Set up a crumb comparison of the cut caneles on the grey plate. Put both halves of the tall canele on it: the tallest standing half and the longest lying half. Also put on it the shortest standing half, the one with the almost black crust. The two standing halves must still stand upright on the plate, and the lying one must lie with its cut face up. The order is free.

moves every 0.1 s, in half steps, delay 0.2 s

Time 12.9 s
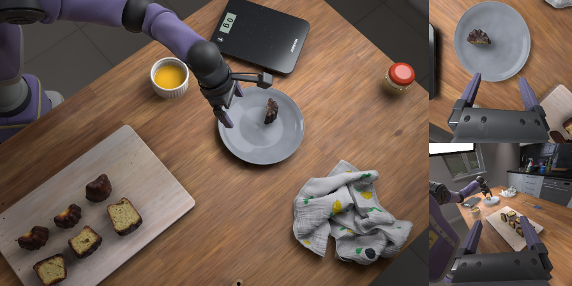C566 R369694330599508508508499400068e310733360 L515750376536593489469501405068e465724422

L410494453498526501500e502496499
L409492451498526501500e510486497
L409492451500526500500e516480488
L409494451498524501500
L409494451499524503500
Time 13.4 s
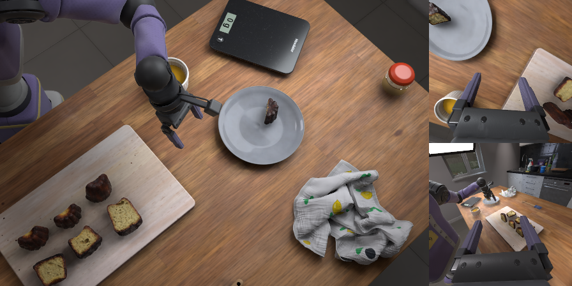C566 R369694330599508507508499400068e310733361 L491748362533592480448501414068e464724424

L408492450499524503500
L408492450498524501500
L409492451498522501500
L413492454498520501500e511482428
L416492457498518501500e495508422
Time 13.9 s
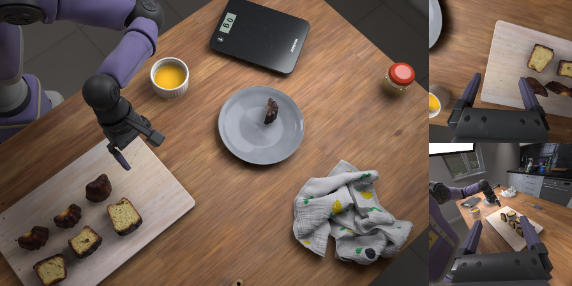C566 R369694330599508507508499400068e310733361 L466747349529592473431501428068e469718415

L421490457498516501500e484518419
L437490467498512501500e482512433
L455494477500508500500e487504451
L477496489
hold
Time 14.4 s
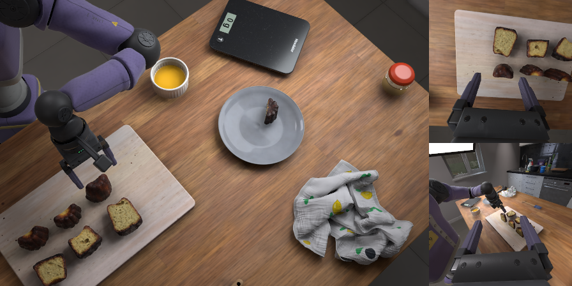C566 R369694330599508507508499400068e310733361 L446745338525592469422501438068e468718396

hold
hold
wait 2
L501500502
L503502501
L501500502
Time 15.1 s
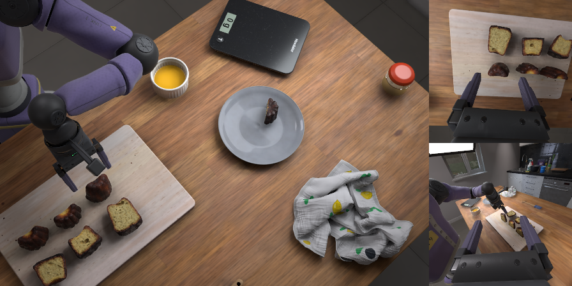C566 R369694330599508507508499400068e310733361 L445745337525592469421501439068e467718392

hold
hold
L499514503498498501500e498502501
L498532501498496501500e502498504
L500550500500494500500
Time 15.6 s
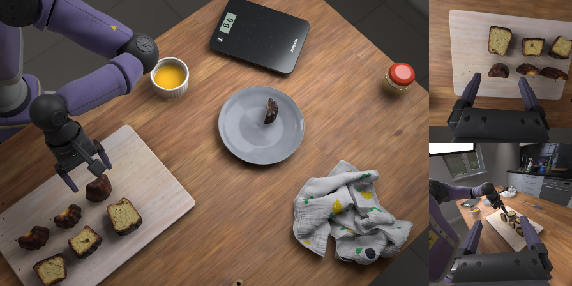C566 R369694330599508508508499400068e310733361 L445745336524592469421500439068e467718393

L502562499500492500500
L500560500
L500550500
L500538500
L499526503
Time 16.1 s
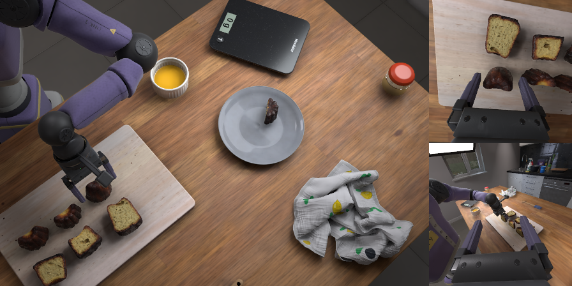C566 R369694330599508507508499400068e310733361 L446760336526592470424500435068e467721395

L499512503
hold
hold
L499498503500500500474
hold
hold
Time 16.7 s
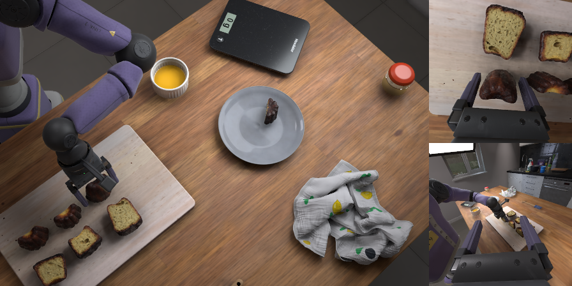C566 R369694330599508507508499400068e310733361 L446766336526592470424500435068e466723396

hold
hold
hold
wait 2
L498488501
L498476501
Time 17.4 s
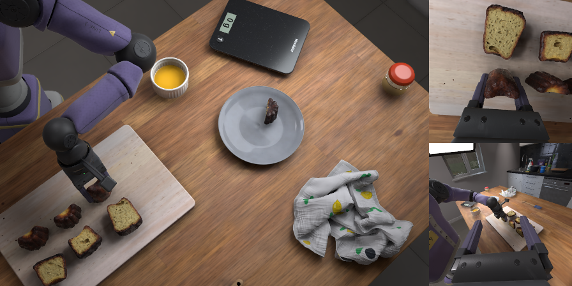C566 R369694330599508507508499400068e310733361 L446765336526592470424500435042e466723396

L499462503
L499454503
L499460503
L498468501498498501500
L498482501
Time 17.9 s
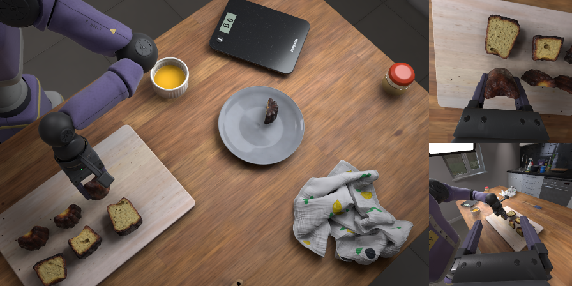C566 R369694330599508508508499400068e310733361 L446758336526592470424500435042e467721395

L499494503500500500500
hold
hold
L512498507500496500500
L531498514502494499500
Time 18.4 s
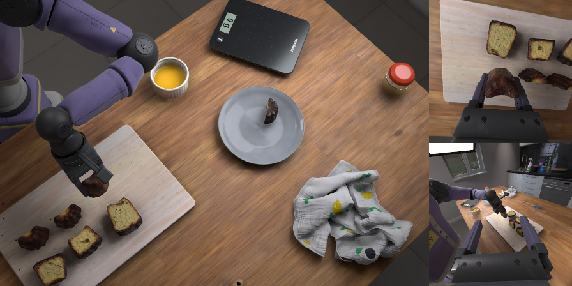C566 R369694330599508507508499400068e310733361 L446754335525592470424499434042e467720394

L555498522502488499500
L572500529500484500500
L586500533500480500500
L595498538500478500500
L596496537499478498500
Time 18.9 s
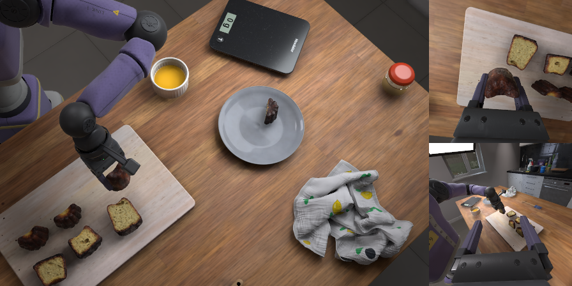C566 R369694330599508508508499400068e310733361 L460755340528592474432500427042e472712401

L595496538499478498500
L595496538499478498500
L595494538499478498500
L597496539500478500500
L596498537500478500500
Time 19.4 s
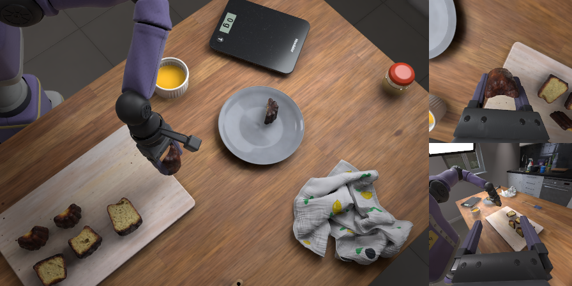C566 R369694330599508508508499400068e310733361 L487755350533592480449500414042e474686409

L595502538500478500500
L593506539502478499500
L592510537501478497500
L590516538501478497500
L582518535500480500500
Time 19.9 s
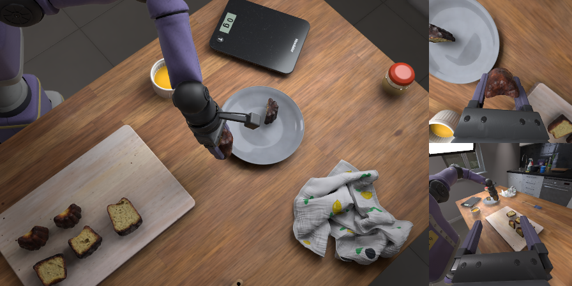C566 R369694330599508507508499400068e310733361 L514755359537592487468500405042e474683410

L572516533500482500500
L552516528502486499500
L529514519502490499500
L509508509
hold
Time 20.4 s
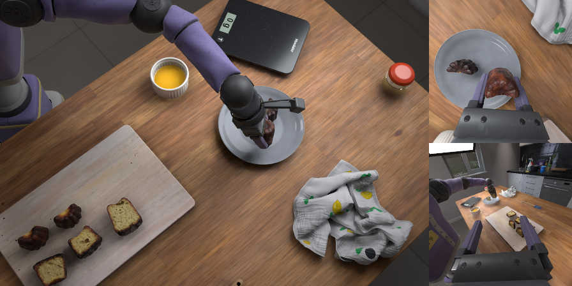C566 R369694330599508507508499400068e310733361 L535759367539592493484500401042e474702406

hold
hold
hold
hold
L493498504
L490498503
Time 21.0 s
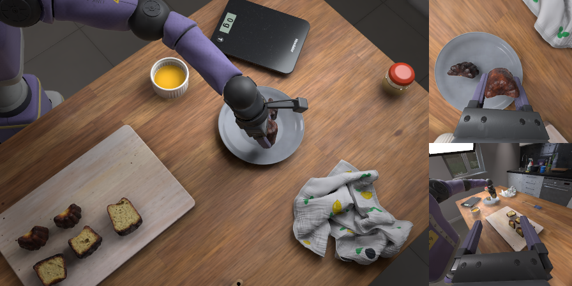C566 R369694330599508507508499400068e310733361 L536760367539592494485500401042e474705404

L491496504
hold
hold
L496500504501500502500
L496508504
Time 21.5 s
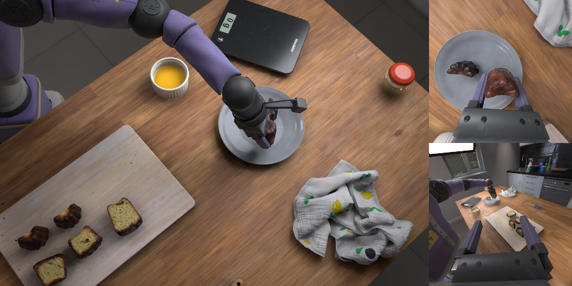C566 R369694330599508507508499400068e310733361 L535760367539592494485500401042e474704405

L497518504
L499522503
L499524503
L497522504
L497516504500500500522
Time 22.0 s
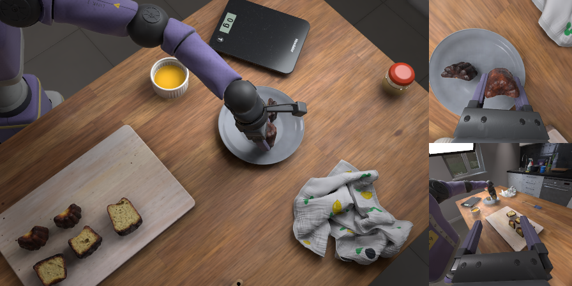C566 R369694330599508507508499400068e310733361 L536765367538592495485500401042e473708402

L497506504
hold
hold
hold
hold
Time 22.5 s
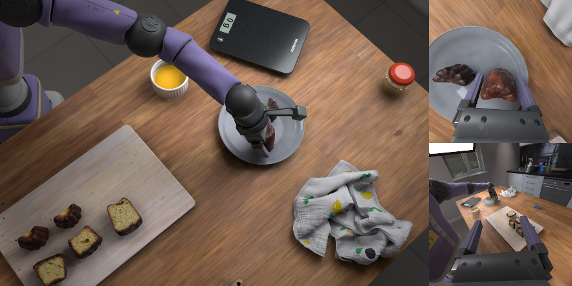C566 R369694330599508507508499400068e310733361 L536768367538592495485500401064e472710398

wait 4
L494496505
hold
hold
hold
L491482504
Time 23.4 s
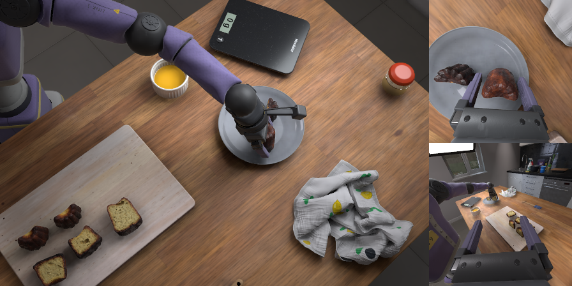C566 R369694330599508508508499400068e310733361 L536768367538592495485500401064e472710399

L485462505
L478438504499502498500
L470424497500508500500
L459432471499514503500
L455450444499518503504
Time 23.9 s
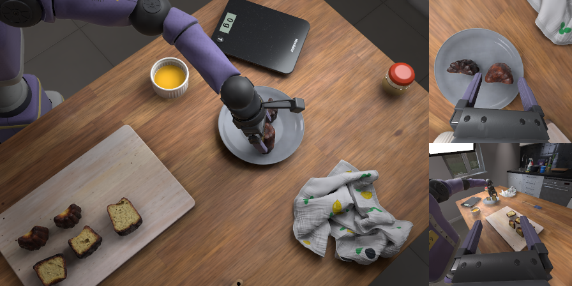C566 R369694330599508508508499400068e310733361 L534758367539592494484500401064e474703406

L451470428501520502500
L447484419501522502500
L438490419499526503500
L430490426499528503500
L422490436501528502500
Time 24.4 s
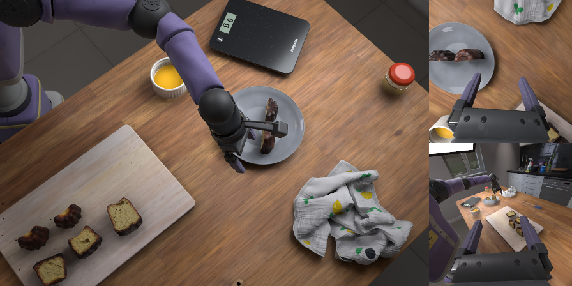C566 R369694330599508507508499400068e310733361 L521749349535593488466501406068e474703404

L415490442501528502500
L413492450501528502500
L409494456500526504500
L404494463500526504500
L400494469502526504500
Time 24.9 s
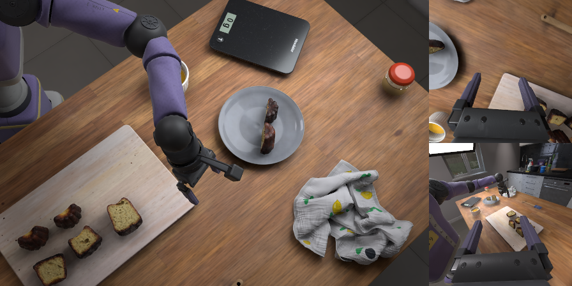C566 R369694330599508507508499400068e310733361 L497747331529594480441501419068e471709395

L399494476502526504500
L399494481499524503500
L402496486499520503500
L408496490502518504500
L427496492502514504500
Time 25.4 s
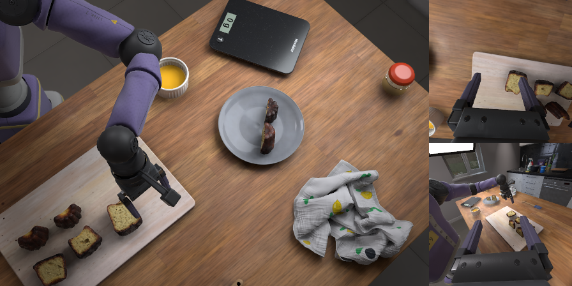C566 R369694330599508508508499400068e310733361 L473745324523594475425501434068e469712391

L449500496501508502500
L473500500
hold
hold
hold
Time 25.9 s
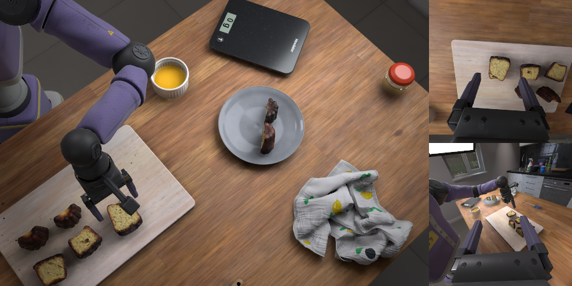C566 R369694330599508508508499400068e310733361 L459745322520595474420500440068e466716386

hold
hold
L501500502
hold
hold
hold
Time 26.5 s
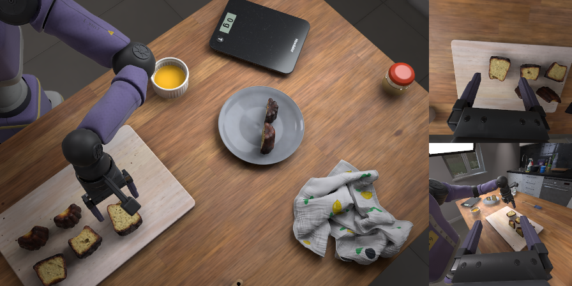C566 R369694330599508507508499400068e310733361 L459745322519595474420500440068e466716386

L499514503500502500500
L499534503500504500500
L499556503500506500500
L499570503
L499568503500502500500
L498556501
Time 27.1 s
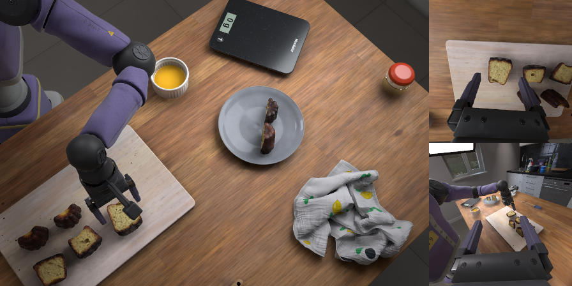C566 R369694330599508507508499400068e310733361 L459752322518595474418500442068e466718388

L499540503
L499526503
L499514503
hold
hold
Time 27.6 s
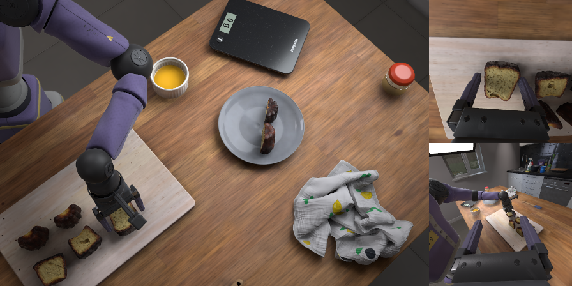C566 R369694330599508507508499400068e310733361 L460767322518595474418500443068e464722389

L497496504500500500476
hold
hold
hold
hold
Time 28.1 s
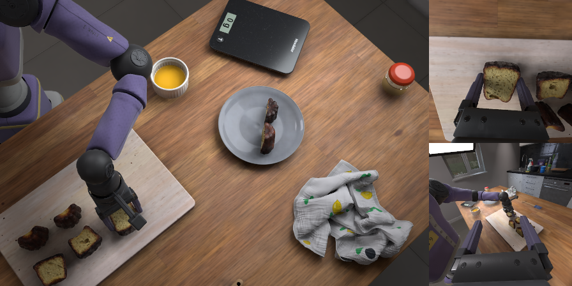C566 R369694330599508507508499400068e310733361 L460767322518595474418500443050e464722389

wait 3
L498488501
L498476501
L498462501
L499454503
L499458503
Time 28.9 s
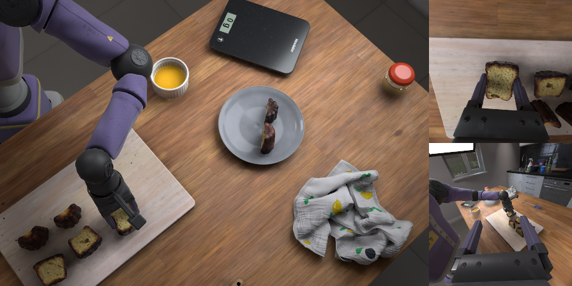C566 R369694330599508507508499400068e310733361 L460765321518595474418500443044e464722389

L499470503
L498482501
hold
hold
hold
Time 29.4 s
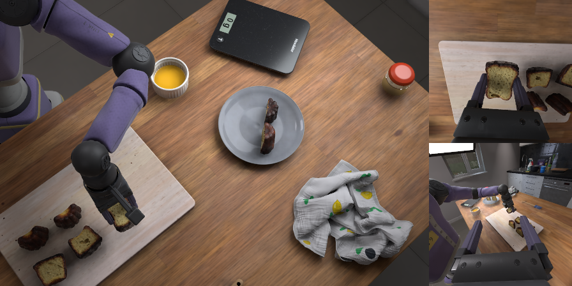C566 R369694330599508508508499400068e310733361 L460756321518595474418500443044e466719388

L510498515500496500500
L525498528500490500500
L542498544500484500500
L558500558499478498500
L570500568499474498500
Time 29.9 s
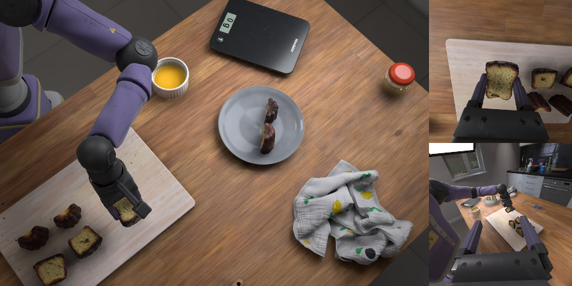C566 R369694330599508508508499400068e310733361 L464756325519595475421500439044e467718391

L575500575500472500500
L578498575500472500500
L575496575499472498500
L575496575501470497500
L575496575499470498500
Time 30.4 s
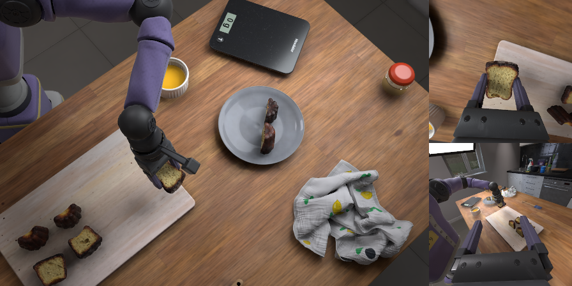C566 R369694330599508508508499400068e310733361 L484757343525595480438499421044e474700407

L576498576499472498500
L577502578500472500500
L576508576500472500500
L574514573501472497500
L567516567501474497500
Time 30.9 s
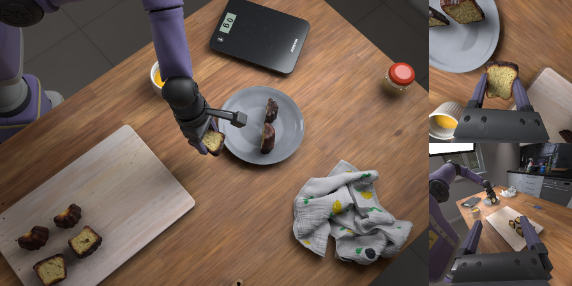C566 R369694330599508508508499400068e310733361 L506757364530594487463499407044e473678410

L559516560502476499500
L543514546502482499500
L527510531502488499500
L511506517
hold
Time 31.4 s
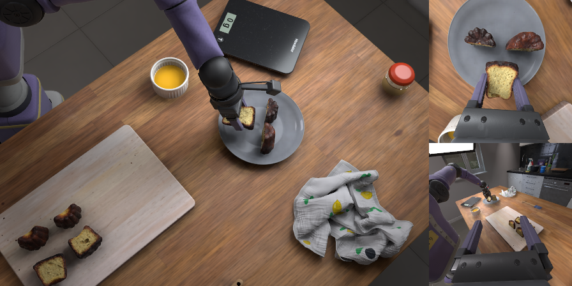C566 R369694330599508508508499400068e310733361 L522761379533594494484500401044e473682412

hold
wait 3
L496496502
hold
hold
L496498502
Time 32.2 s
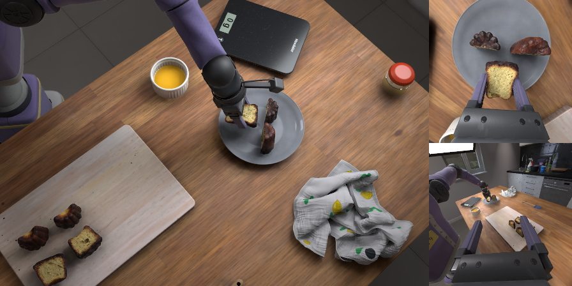C566 R369694330599508507508499400068e310733361 L523762380533594495485500401044e474683412

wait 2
L497508504497498499500
L499518503
L499524503
L499524503
L499520503
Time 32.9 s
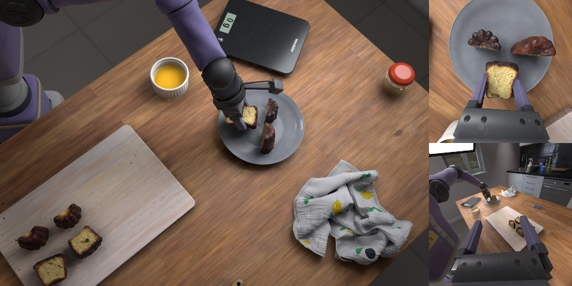C566 R369694330599508507508499400068e310733361 L523765380534594495486499401044e474684412

L499516503499500498520
L497508504
hold
hold
hold
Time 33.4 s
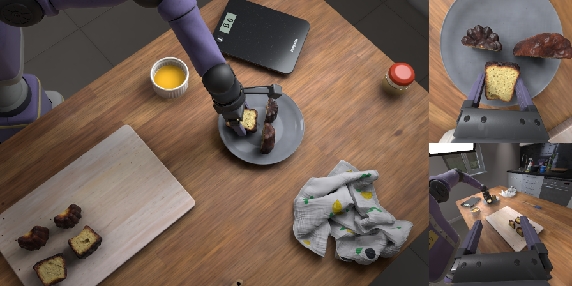C566 R369694330599508507508499400068e310733361 L524770380534594494486499401060e475689411

hold
L492480502
L486458503
L476432505
L470412508
L464406509
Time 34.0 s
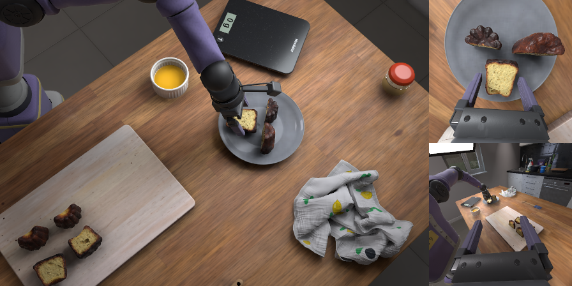C566 R369694330599508507508499400068e310733361 L522764380534594494486499401064e473680412

L462410508501500502504
L466428508
L476450505
L487474504
L495490503
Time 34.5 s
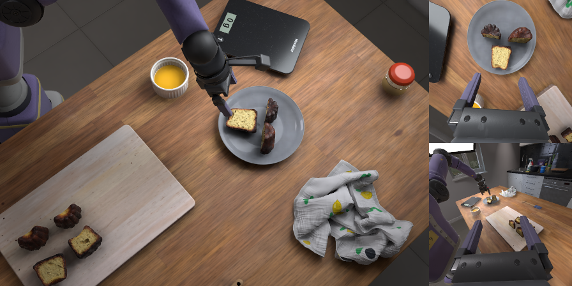C566 R369694330599508508508499400068e310733361 L514743382534594494486499401068e466664416

hold
hold
hold
hold
hold
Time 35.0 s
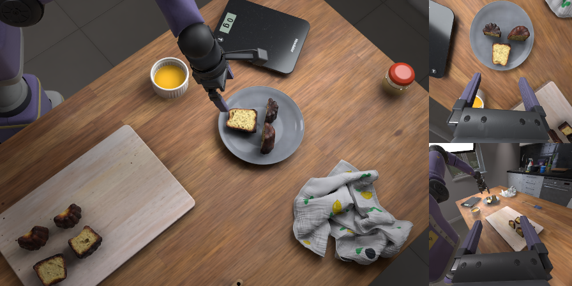C566 R369694330599508508508499400068e310733361 L513740382534594495486499401068e465661417

hold
hold
hold
hold
hold
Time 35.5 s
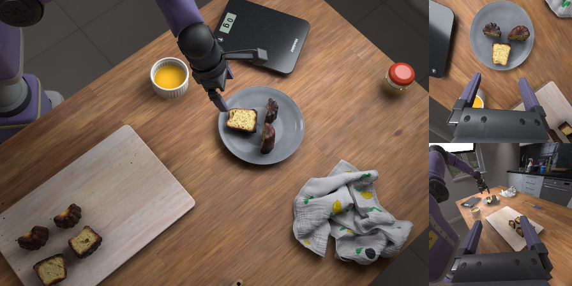C566 R369694330599508507508499400068e310733361 L513740382534594495486499401068e465661417

done
